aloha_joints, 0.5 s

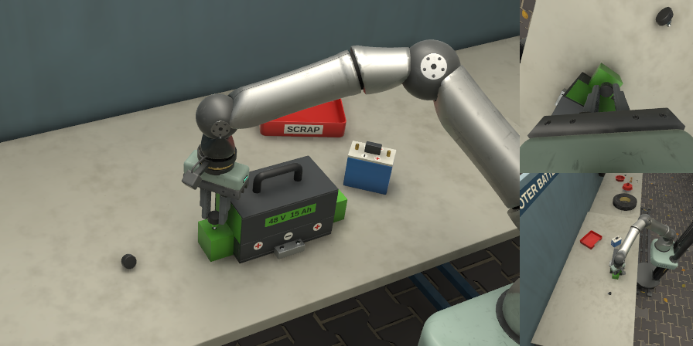R joints -18 53 51 77 -41 69 -60, 468 444 932, 0 0 -100, 76 65 0, 24. Torso joints 493. Camera -519 916 1918, 68 -39 -63, -45 -89 6
[-0.306, 0.919, 0.888, 1.341, -0.720, 1.211, -1.039, 0.22, 0.493]

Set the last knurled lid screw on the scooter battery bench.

[-0.385, 0.875, 0.881, 1.373, -0.861, 1.089, -1.117, 0.00, 0.493]
